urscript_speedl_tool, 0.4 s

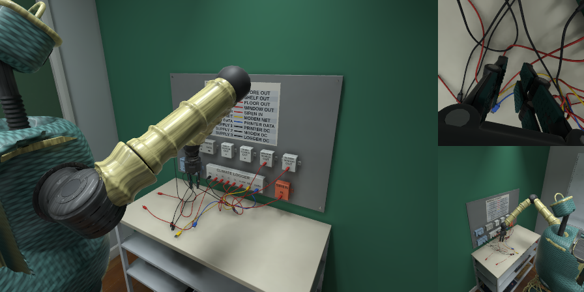R -144 618 1156, 0 99 12, 100 0 4, 22. Camera 766, -1 34 94, 100 2 0

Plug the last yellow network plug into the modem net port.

speedl(in_tool([-0.111, -0.039, 0.009, 0.18, 0.00, -1.47]), a=5)
rq_move(196)
